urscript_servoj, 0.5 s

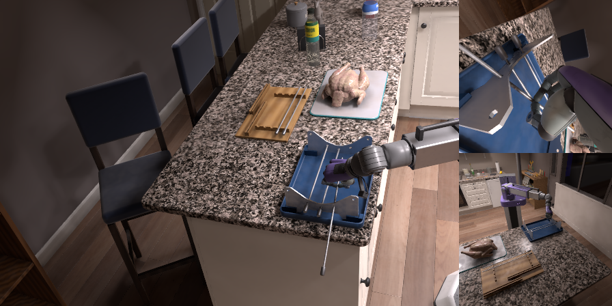R joints -47 90 116 -41 -71 28, 583 399 80, 14 -44 -89, 95 30 0, 0, tips 18 39 104, 20 54 102, 7 32 75, -8 28 69, -16 31 60. Torso joints 672. Base. Camera 62 1370 1072, 57 -57 -59, -77 -61 -16
servoj([-0.8276, 1.5773, 0.116, -0.7146, -1.2311, 0.4852])
rq_move(255)
set_thumb([0.018, 0.039, 0.104])
set_index([0.020, 0.054, 0.102])
set_middle([0.007, 0.032, 0.075])
set_ring([-0.008, 0.028, 0.069])
set_little([-0.016, 0.031, 0.060])
set_torso([0.672])
set_base([0.000, 0.000, 0.0000])

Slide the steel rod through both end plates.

servoj([-0.8032, 1.5776, 0.106, -0.6506, -1.1768, 0.4990])
set_thumb([0.018, 0.043, 0.102])
set_index([0.020, 0.051, 0.101])
set_middle([0.007, 0.032, 0.074])
set_ring([-0.008, 0.029, 0.065])
